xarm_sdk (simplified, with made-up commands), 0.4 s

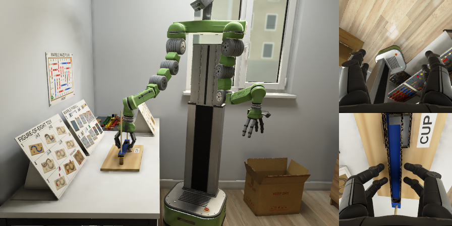R 626 -269 836, 11 -9 -99, -43 89 -13, 42, tips 18 -31 145, 18 26 145, -18 26 145, -18 -27 145. L 247 398 923, 0 0 -100, 91 -41 0, 126, tips 18 74 147, 18 -74 147, -18 -74 147, -18 74 147. Base. Camera 1772 506 1350, -89 -39 -22, -41 91 4
right.set_servo_cartesian([626.3, -268.9, 836.3, -172.7, 3.5, -153.6])
right.set_gripper_position(281)
right.move_thumb(18.3, -31.3, 145.0)
right.move_index(18.4, 26.4, 144.6)
right.move_middle(-18.4, 26.4, 145.0)
right.move_ring(-18.4, -26.8, 145.3)
left.set_servo_cartesian([246.8, 397.7, 922.7, -179.9, 0.0, 66.1])
left.set_gripper_position(850)
left.move_thumb(18.4, 74.0, 146.6)
left.move_index(18.4, -74.1, 146.5)
left.move_middle(-18.4, -74.1, 146.5)
left.move_ring(-18.4, 74.1, 146.5)
base.move(0.0, 0.0, 0.0)

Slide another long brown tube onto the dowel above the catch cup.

right.set_servo_cartesian([626.8, -268.9, 836.6, -172.7, 3.6, -153.7])
right.set_gripper_position(276)
right.move_thumb(18.3, -28.1, 146.7)
right.move_index(18.4, 28.3, 146.6)
right.move_middle(-18.4, 28.3, 146.5)
right.move_ring(-18.4, -29.1, 146.6)
left.set_servo_cartesian([246.6, 397.5, 922.9, -179.9, 0.0, 66.1])
base.move(0.0, -0.1, 0.0)
